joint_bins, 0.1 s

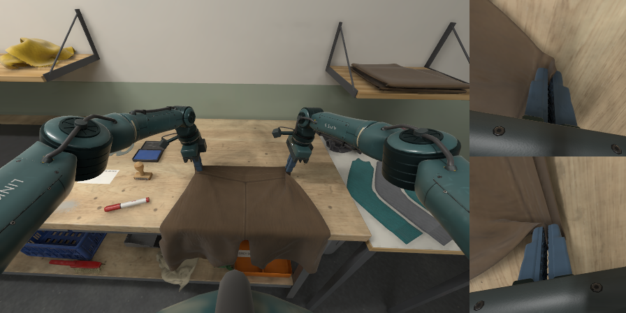R joints 83 16 -107 34 -69 72 -77, 631 -202 707, -1 14 -99, 100 2 0, 4. L joints 87 8 -119 34 121 -69 -69, 628 131 713, 0 -13 -99, 100 0 0, 3. Torso joints 505. Base. Head 0 40. Camera 114 0 1197, 76 0 -64, 0 -100 0

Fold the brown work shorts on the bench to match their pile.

128 128 128 129 128 128 128 14 128 128 128 129 128 128 128 0 128 128 128 128 128 128
